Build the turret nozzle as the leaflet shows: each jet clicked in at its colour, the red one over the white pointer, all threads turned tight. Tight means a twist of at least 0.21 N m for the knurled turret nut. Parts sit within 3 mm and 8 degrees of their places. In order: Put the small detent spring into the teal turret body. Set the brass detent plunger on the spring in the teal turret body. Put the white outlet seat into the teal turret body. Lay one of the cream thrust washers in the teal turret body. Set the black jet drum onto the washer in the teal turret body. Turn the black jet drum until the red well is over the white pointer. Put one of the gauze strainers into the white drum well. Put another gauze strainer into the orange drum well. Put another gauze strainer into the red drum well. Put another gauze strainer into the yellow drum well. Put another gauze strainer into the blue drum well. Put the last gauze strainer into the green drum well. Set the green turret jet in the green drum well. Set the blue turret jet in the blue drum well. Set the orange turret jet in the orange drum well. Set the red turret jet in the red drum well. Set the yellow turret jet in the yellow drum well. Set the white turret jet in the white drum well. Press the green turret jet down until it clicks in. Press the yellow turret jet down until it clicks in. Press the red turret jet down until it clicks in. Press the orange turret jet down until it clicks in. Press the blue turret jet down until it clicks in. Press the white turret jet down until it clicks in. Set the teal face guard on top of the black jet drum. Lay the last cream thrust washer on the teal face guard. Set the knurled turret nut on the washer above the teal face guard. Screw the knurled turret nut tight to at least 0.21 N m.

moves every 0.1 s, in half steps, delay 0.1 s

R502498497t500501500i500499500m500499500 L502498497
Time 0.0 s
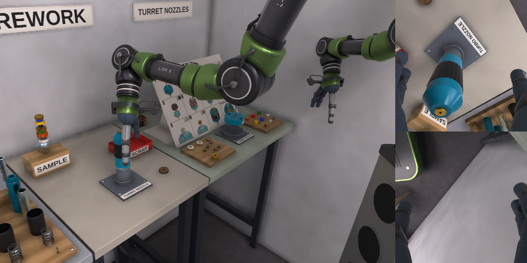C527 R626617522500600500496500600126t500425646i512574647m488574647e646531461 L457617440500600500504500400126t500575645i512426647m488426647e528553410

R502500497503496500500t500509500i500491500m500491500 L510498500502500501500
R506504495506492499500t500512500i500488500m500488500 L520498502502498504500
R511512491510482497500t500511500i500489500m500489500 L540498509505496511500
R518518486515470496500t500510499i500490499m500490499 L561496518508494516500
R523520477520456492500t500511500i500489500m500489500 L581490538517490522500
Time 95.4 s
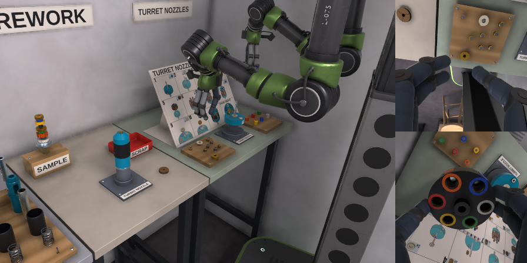C527 R558587568500600500503500400074t500454645i512546647m488545647e628564512 L513608484500600500562500579028t500523645i512478646m488478647e569565418

E631500
E642500
E641500
E628500
E603500
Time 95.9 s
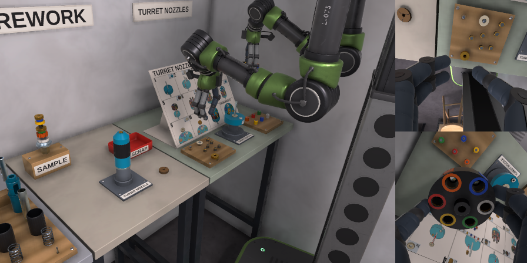C527 R558587568500600500503500400074t500454645i512546647m488545647e628564512 L513607484500600500562500579028t500523645i512478646m488478647e569565418

E569500
hold
hold
hold
hold
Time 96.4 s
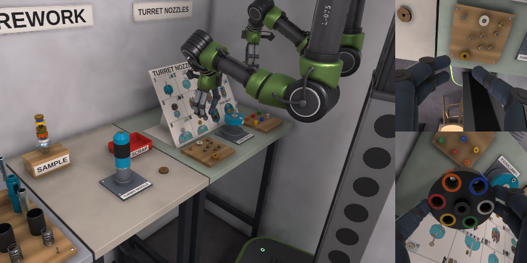C527 R558587568500600500503500400074t500454645i512546647m488545647e628564512 L513608484500600500562500579028t500523645i512478646m488478647e569565418

hold
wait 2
R492502488
R481506473
R465518455500502500500
R452528439
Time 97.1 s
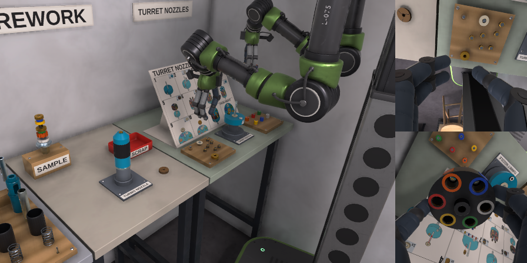C527 R555588564500600500503500400074t500454645i512546647m488545647e628564513 L513607484500600500562500579028t500523645i512478646m488478647e569565418

R444538427500502500500
R439544420
R437546416499502502500
R436546415499504502500
R437544419
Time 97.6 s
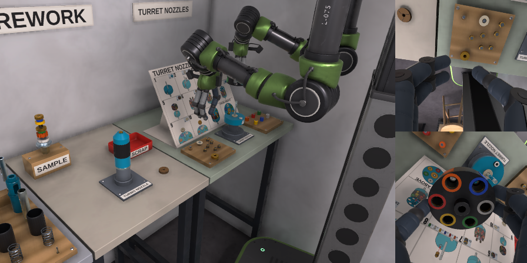C527 R541598547500600500501500400074t500454645i512546647m488545647e624565517 L513608484500600500562500579028t500523645i512478646m488478647e569565418

R444540427
R455532442500502500500
R468522457
R482510475
hold
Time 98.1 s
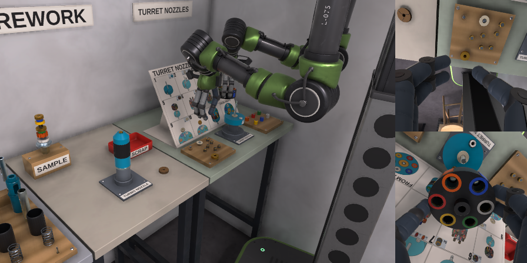C527 R532605535500600500499500400074t500454645i512546647m488545647e616565518 L513608484500600500562500579028t500523645i512478646m488478647e569565418

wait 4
R503500500
hold
hold
hold
R520500498
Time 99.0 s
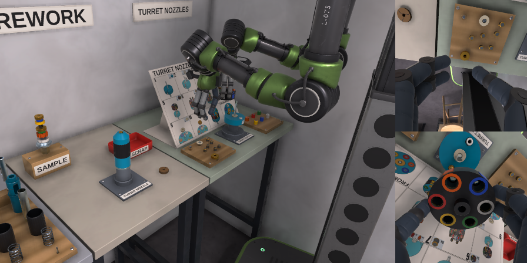C527 R532605535500600500500500400074t500454645i512546647m488545647e616565518 L513608484500600500562500579028t500523645i512478646m488478647e569565418

R538502498
R557502498
R562504497
R552510497
R537516497
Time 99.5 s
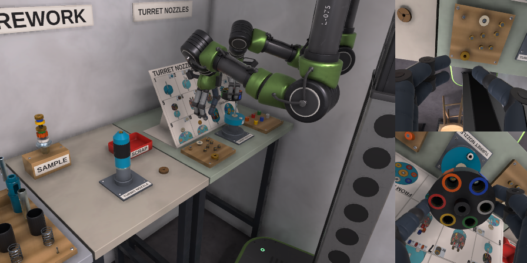C527 R541606534500600500500500400074t500454645i512546647m488545647e627564518 L513607484500600500562500579028t500523645i512478646m488478647e569565418

R520520498
R508520499
R503526500
R501534498
R503544500
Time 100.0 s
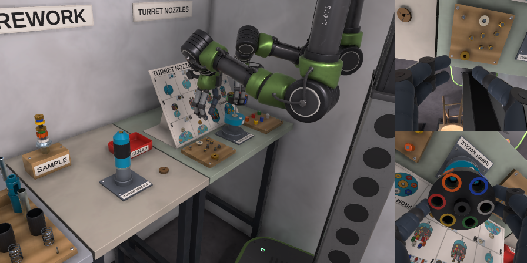C527 R544611534500600500500500400074t500454645i512546647m488545647e630564518 L513608484500600500562500579028t500523645i512478646m488478647e569565418

R503550500
R503552500
R503548500
R503536500
R501524498
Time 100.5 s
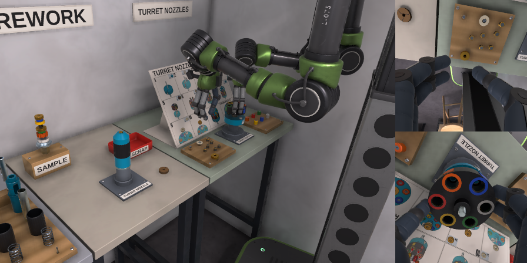C527 R544622534500600500500500400074t500454645i512546647m488545647e630564518 L513608484500600500562500579028t500523645i512478646m488478647e569565418

R501512498
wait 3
Rt500511500i500490499m500491499
Rt500504500i500497500m500497500
Rt500499500i500501500m500501500
Rt500498500i500502500m500502500
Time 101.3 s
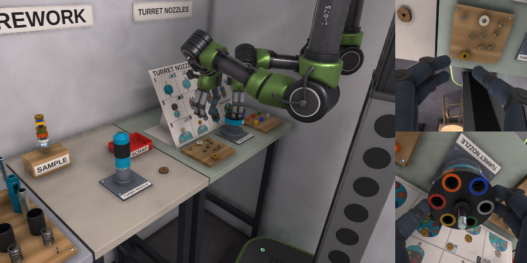C527 R544624534500600500500500400076t500453645i512547647m488546647e630564519 L513608484500600500562500579028t500523645i512478646m488478647e569565418

Rt500497500i500503500m500503500
Rt500496500i500504500m500504500
Rt500495500i500504500m500504500
hold
Ri500501500
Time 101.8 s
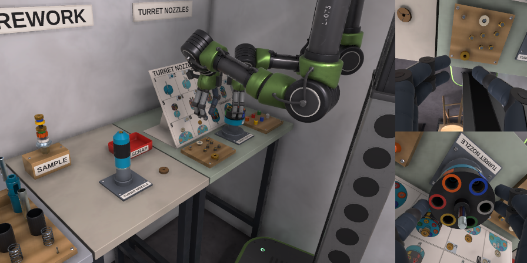C527 R544624534500600500500500400087t500447645i512552647m488551647e630564519 L513608484500600500562500579028t500523645i512478646m488478647e569565418

hold
R503500500500492500500
R501500498500456500500
R501500498499414502500
R501500498499384502500
R501498498500374503500
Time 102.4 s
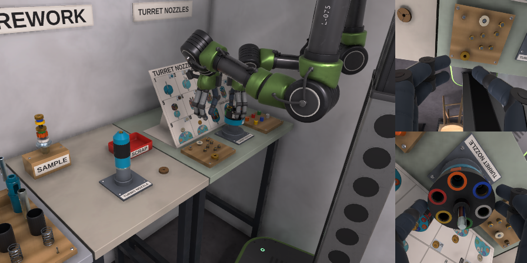C527 R544625534501600499540499408088t500447645i512552647m488551647e637563518 L513608484500600500562500579028t500523645i512478646m488478647e569565418

R500498500500376503500
R500498500500384503500
R499496502502412504500
R500498500502450504500
R500498500
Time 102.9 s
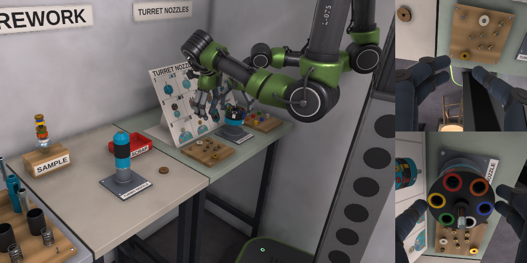C527 R544624534500600500592500460088t500447645i512552647m488551647e645561514 L513608484500600500562500579028t500523645i512478646m488478647e569565418

R501498498500494500500
hold
Rt500501500m500499500
Rt500505500i500496500m500495500
hold
Rt500505500i500495500m500495500
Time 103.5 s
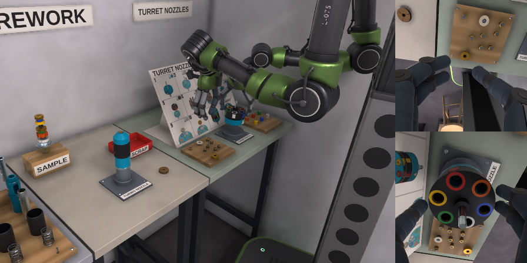C527 R544624534500600499593500463083t500449645i512550647m488549647e645561514 L513608484500600500562500579028t500523645i512478646m488478647e569565418

Rt500505500i500495500m500495500
Rt500505500i500495500m500495500
Rt500501500i500499500m500499500
Rt500507500i500496500m500495500
Rt500513500i500491500m500491500
Rt500516499i500488500m500488500
Ri500488499m500488499
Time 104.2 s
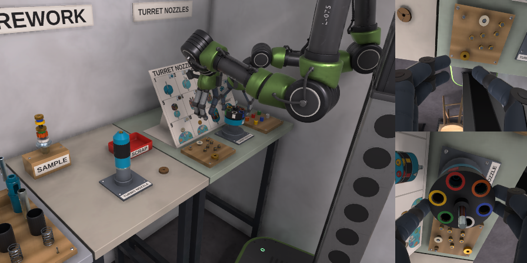C527 R544624534500600499593500463075t500454646i512547647m488546647e645561514 L513608484500600500562500579028t500523645i512478646m488478647e569565418

Rt500515498i500487499m500487499
hold
Rm500487499
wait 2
R500494500
R503492500500506500500
R503492500500536500500
R503494500500572500500
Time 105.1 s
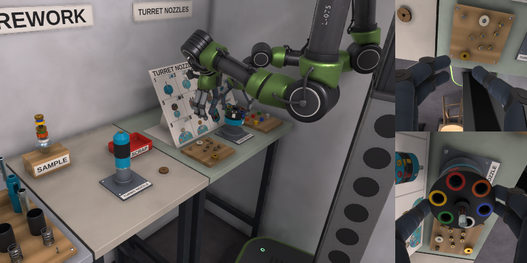C527 R544624534500600499590499457074t500455645i512546647m488546647e645561514 L513608484500600500562500579028t500523645i512478646m488478647e569565418

R503496500502598501500
R502498501502610501500
R502498501502616501500
R500498500502612501500
R501498498503582500500
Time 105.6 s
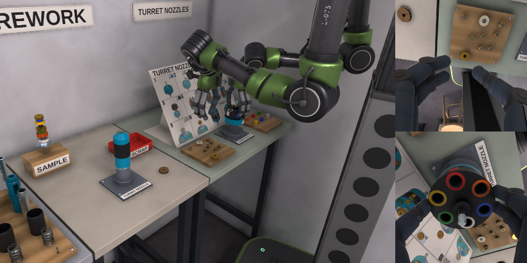C527 R544623534499600499533500405074t500454645i512546647m488546647e636563518 L513608484500600500562500579028t500523645i512478646m488478647e569565418

hold
R503502500
R503506500
hold
hold
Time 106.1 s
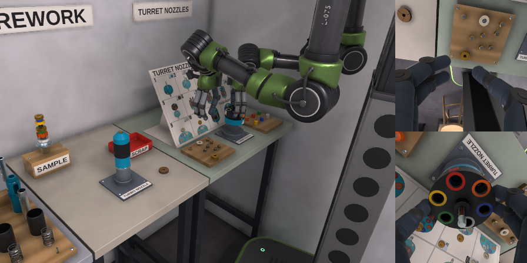C527 R544624534500600500514500401074t500454645i512546647m488546647e633564519 L513607484500600500562500579028t500523645i512478646m488478647e569565418

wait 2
Rt500508500i500494500m500494500
Rt500499500i500499500m500499500
Rt500498500i500501500m500501500
Rt500497500i500502500m500502500
Rt500497500i500504500m500504500
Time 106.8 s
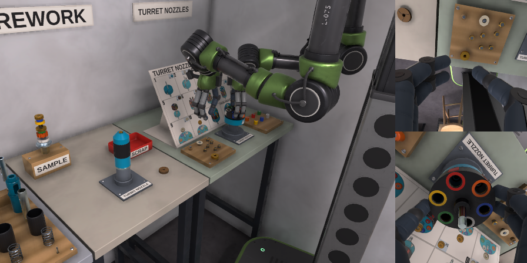C527 R544624534500600500515500401078t500452645i512547647m488547647e633564519 L513608484500600500562500579028t500523645i512478646m488478647e569565418

Rt500494500i500506500m500506500
Rt500495500i500504500m500504500
R501500498t500497500
hold
hold
R501498498500480500500
